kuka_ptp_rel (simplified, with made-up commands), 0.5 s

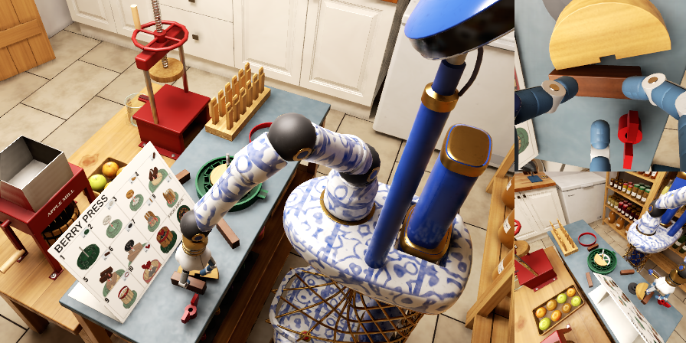R joints -65 41 -19 107 12 28 -113, 386 347 75, 15 0 -99, -88 45 -13, 42, tips 0 -29 146, 25 15 146, -25 14 146. Torso joints 578. Base. Camera -25 831 1164, 28 -62 -74, -91 -42 1

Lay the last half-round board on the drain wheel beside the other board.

PTP_REL {A1 0.06, A2 0.74, A3 0.53, A4 0.63, A5 -0.31, A6 -1.85, A7 -0.51}
GRIP(46.0)
